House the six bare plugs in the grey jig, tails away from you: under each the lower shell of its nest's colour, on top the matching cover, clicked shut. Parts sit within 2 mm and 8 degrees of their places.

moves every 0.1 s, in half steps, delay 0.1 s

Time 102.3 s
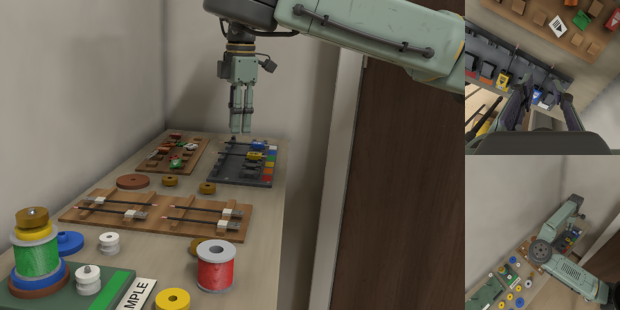C518 R500550469500600500451500587036e504486379

R418500502500408500500
R420502500501410503500
R420504500501410503500
R418512499501408503500
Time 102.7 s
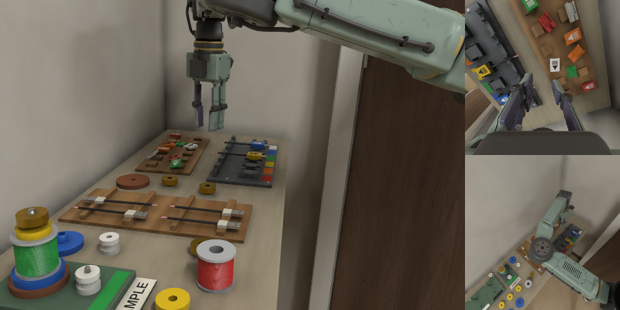C518 R484550469500600500408500540036e504485381

R422520500500412500500
R431524501500422500500
R446524501499438502500
R467522502501464503500
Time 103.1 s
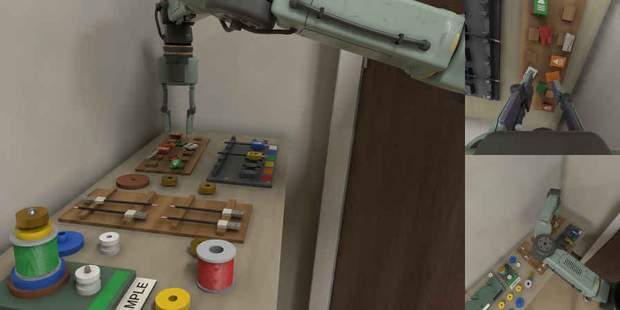C518 R468553469501600500402501482036e504488387

R486518500501484503500
hold
R500504500500500500500
hold
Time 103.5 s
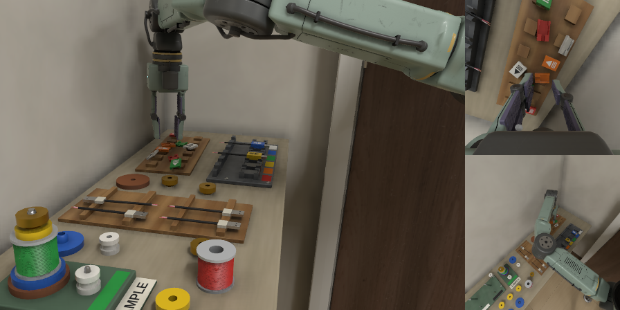C518 R465556469500600500405500470036e504489387

hold
hold
R501516498
R501530498
R501528498
